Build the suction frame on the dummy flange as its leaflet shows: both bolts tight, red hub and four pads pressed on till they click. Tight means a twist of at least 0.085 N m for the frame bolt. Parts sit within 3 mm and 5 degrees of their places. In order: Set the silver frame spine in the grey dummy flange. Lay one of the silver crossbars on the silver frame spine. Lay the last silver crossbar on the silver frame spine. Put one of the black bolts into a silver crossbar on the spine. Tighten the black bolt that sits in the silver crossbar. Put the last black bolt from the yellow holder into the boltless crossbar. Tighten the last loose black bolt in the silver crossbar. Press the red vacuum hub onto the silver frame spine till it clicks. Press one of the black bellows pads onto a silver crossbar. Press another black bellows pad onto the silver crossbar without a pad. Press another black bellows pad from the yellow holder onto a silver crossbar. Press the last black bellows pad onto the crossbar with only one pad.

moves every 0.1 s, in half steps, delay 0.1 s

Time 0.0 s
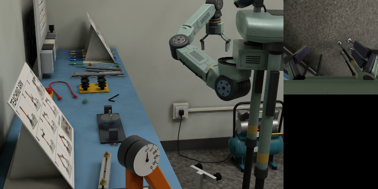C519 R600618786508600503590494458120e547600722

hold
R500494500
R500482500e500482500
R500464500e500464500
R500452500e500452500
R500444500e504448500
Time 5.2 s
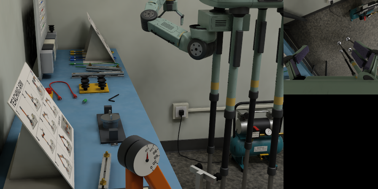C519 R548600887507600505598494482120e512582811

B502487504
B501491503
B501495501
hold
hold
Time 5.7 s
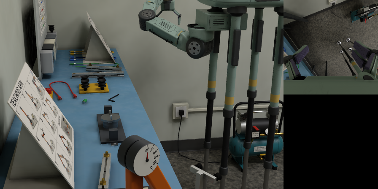C519 R544600891507600505598494483120e510582815

hold
R474504469506486499460e463484446
R446512438512472501460e432470392
R430514418515464499460e425482372
R432514421515464499460
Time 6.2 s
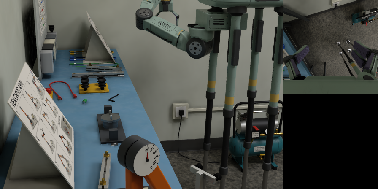C519 R539601886506599510600495492118e503579805

R435514424514464501460
R433516423514466503460
R434514421514466503460
R430514420514464503462
R432514423513464505500e481524393
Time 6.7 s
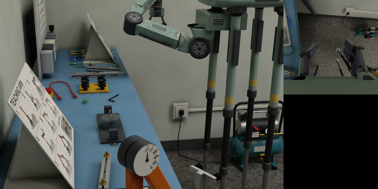C519 R522605865499597525597496523076e490582775

R434516421511464505500e487528394
R434514421511466507500e495524396
R432514423510466509500e503520398
R432514423510464509500e508522401
R433514423510464509500e513524407
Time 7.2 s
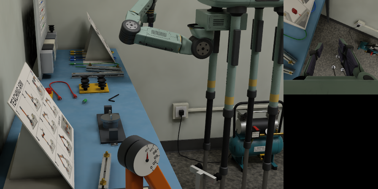C519 R504608845484593534585496552047e487588746

R434514421510464510500e519522408
R434514421509466512500e524522411
R432514421508464512500e527522418
R433514423508464512500
R432514421505464513500
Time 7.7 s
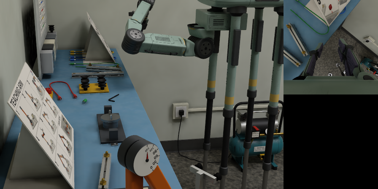C519 R487612825465587534565497576047e492595723

R434514421505466513500
R434514421505466513500
R430514418505464515500
R432514419503464515500
R432514419503464515500e533520454
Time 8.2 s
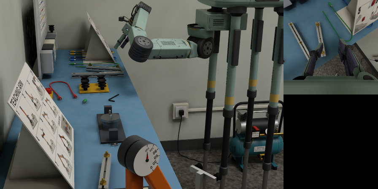C519 R469616804445580525539498592047e501600705

R434514421503464515500e529520464
R436514422501464515500
R439518426499464514500
R444522432498466516500
R455526445499468514500
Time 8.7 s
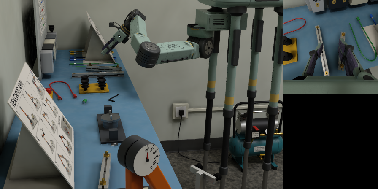C519 R452620784431572506508499600047e509604696

R468528460499474512500
R483526478498480510500
R494522492499488506500
R498514500499494504500
hold
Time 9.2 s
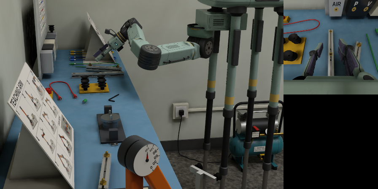C519 R445626775424565490487500599047e510606694

R500500500
hold
R500504500
R502524500
R502548500
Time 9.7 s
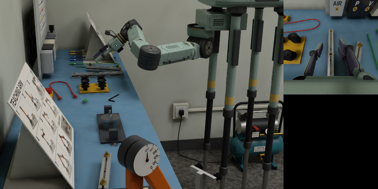C519 R445627775424564490486500599047e510607695

R502560500500502500500
R502560500
R502550500
R502540502
R500526500
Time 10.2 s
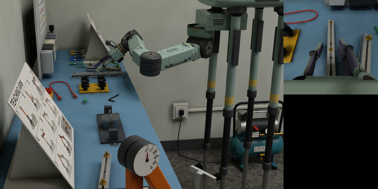C519 R445641775424564490487500599047e511614693

R500518500
R500510500
hold
hold
R500500500500500498467
hold
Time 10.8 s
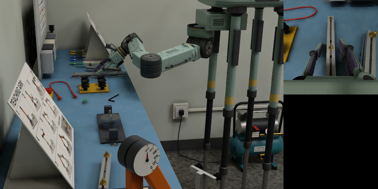C519 R445645775424564490487500599047e512616693

hold
hold
hold
hold
hold
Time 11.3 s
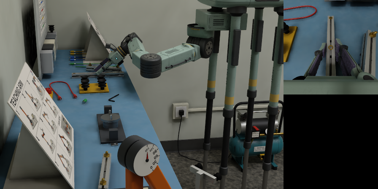C519 R445645775424565490487500599025e512616693

hold
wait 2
R500484500
R500464500
R500442500
R500428500500500502500
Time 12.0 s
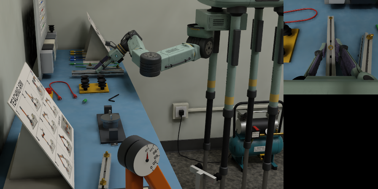C519 R445640775424565491487500599025e511614693

R500430500
R500446500
R500470500
hold
hold
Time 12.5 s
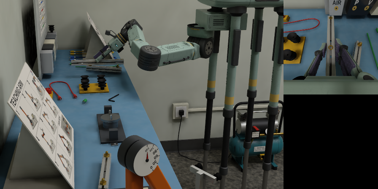C519 R445627775424564490487500599025e510607694

hold
R504496456500488500500e519494478
R506492409500476500500e550466454
R507490387500470500500e562460446
R507490387500470500500e559470456
R508490387500470500500e565458459
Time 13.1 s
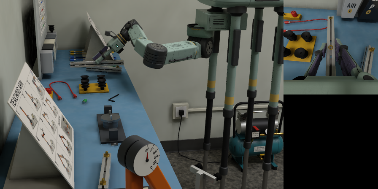C519 R446626760426564481474500597025e518603687

R507488387500468500500e565460459
R509488389500470500500
R509490391500470500500
R507492387498468500500
R509490389498470500500
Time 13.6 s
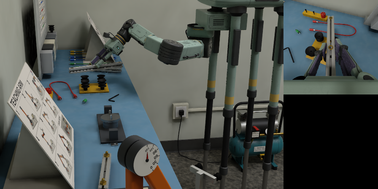C519 R448624731434564462449499586025e534597677

R509490389500470500500e551474483
R509490387500470500500e555458486
R509488389500470500500e545468490
R509488389500470500500e537488490
R509490389500470500500
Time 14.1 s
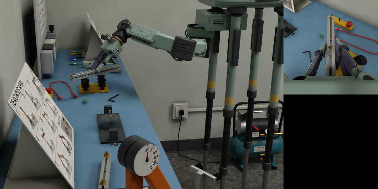C519 R450621703447565445428500570025e546591673

R509490389500470500500
R509490391500470500500
R509490391498470502500
R509490391498470502500
R508488393500470502500
